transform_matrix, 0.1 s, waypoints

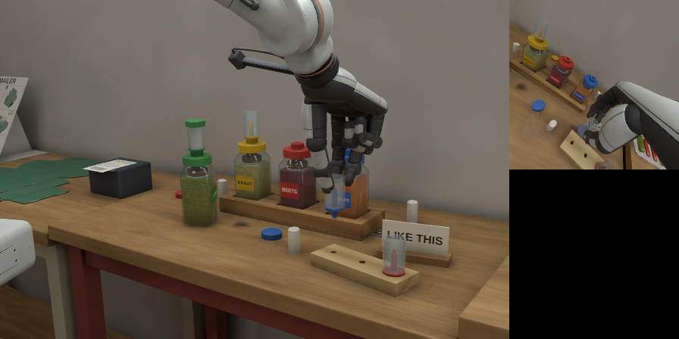R 363 -561 148, 4 -2 -100, 93 -36 5, 26, tips 21 43 176, 34 90 178, 9 89 178, -14 59 80, -31 59 73. Base. Camera -568 -695 393, 93 27 -24, 27 -96 -3
matrix: 0.366 0.930 0.040 0.363 0.931 -0.365 -0.024 -0.561 -0.008 0.046 -0.999 0.148; gripper: 0.026; thumb: 0.021 0.043 0.176; index: 0.034 0.090 0.178; middle: 0.009 0.089 0.178; ring: -0.014 0.059 0.080; little: -0.031 0.059 0.073
base: 0.000 0.000 0.000

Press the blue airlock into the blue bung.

matrix: 0.319 0.947 0.041 0.414 0.948 -0.319 -0.012 -0.562 0.001 0.043 -0.999 0.204; gripper: 0.010; thumb: 0.022 0.054 0.173; index: 0.033 0.083 0.176; middle: 0.009 0.085 0.177; ring: -0.015 0.061 0.079; little: -0.030 0.059 0.072
